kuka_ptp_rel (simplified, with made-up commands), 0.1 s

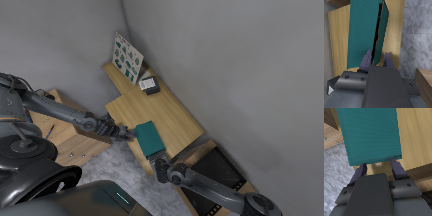R joints 43 17 -114 101 -17 -52 74, 213 77 83, 20 38 -90, 88 -47 0, 70. L joints 29 77 -102 115 -1 -8 -25, 209 271 110, 22 -49 -84, -79 42 -45, 37. Torso joints 634. Base. Head 35 68. Camera 207 33 942, 31 22 -93, 57 -82 0

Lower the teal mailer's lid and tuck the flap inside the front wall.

R: PTP_REL {A1 -0.03, A2 -0.04, A3 0.03, A4 0.02, A5 -0.03, A6 -0.05, A7 0.03}
L: PTP_REL {A1 2.97, A2 -2.00, A3 0.10, A4 3.64, A5 -4.73, A6 -10.51, A7 4.68}
L: GRIP(19.9)
